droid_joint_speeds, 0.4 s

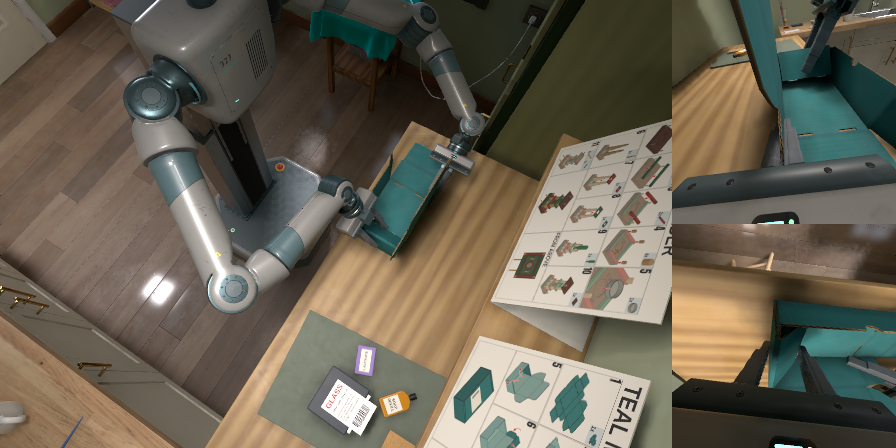R joints 69 36 -92 120 -141 77 -89, 596 -102 946, 48 13 -87, 0 99 15, 52. L joints 59 36 -81 68 -42 53 -92, 672 86 920, -1 -88 -47, -100 1 0, 3. Torso joints 825. Base. Camera 707 -496 2053, -20 30 -93, 85 52 -1

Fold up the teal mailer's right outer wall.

[0.12, -0.24, -0.16, -0.10, 0.05, 0.48, -0.05, 0.73, 0.00, 0.00, 0.00, 0.00, 0.00, 0.00, 0.00, 1.00, 0.000, 0.000, 0.000, 0.000]
